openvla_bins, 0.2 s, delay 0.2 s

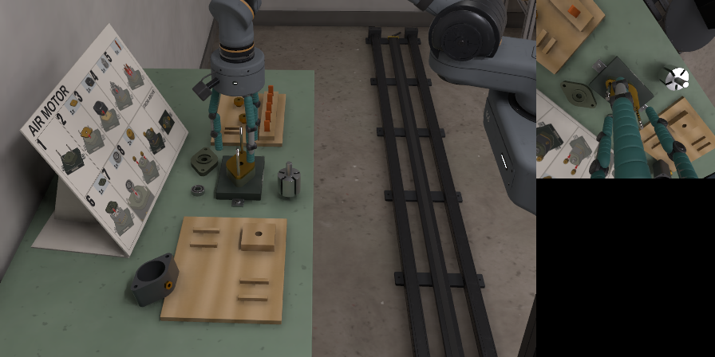R -55 -68 1423, 1 80 60, 100 3 -6, 74. Base. Camera 874, -2 -80 -60

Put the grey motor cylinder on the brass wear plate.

121 127 110 127 134 132 165 128 128 128
